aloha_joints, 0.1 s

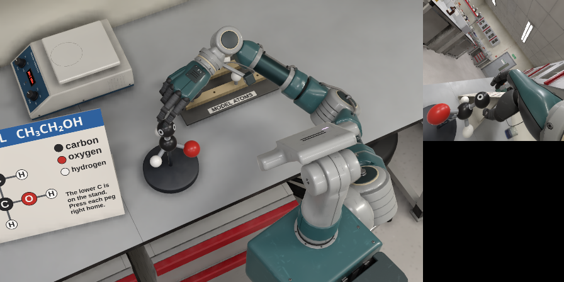R joints 59 34 -39 84 121 -78 -76, 546 -12 231, 10 61 -79, -36 76 54, 59, tips 15 10 124, 24 84 126, 6 84 125, -10 40 64, -22 40 58. Torso joints 740. Camera -275 477 1528, 45 -33 -83, -61 -79 -1
[1.023, 0.587, -0.686, 1.474, 2.120, -1.362, -1.331, 0.61, 0.015, 0.010, 0.124, 0.024, 0.084, 0.126, 0.006, 0.084, 0.125, -0.010, 0.040, 0.064, -0.022, 0.040, 0.058, 0.740]

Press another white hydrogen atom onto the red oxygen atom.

[1.019, 0.679, -0.691, 1.584, 2.044, -1.222, -1.172, 0.62, 0.015, 0.010, 0.124, 0.024, 0.084, 0.126, 0.006, 0.084, 0.125, -0.010, 0.040, 0.066, -0.022, 0.040, 0.058, 0.742]
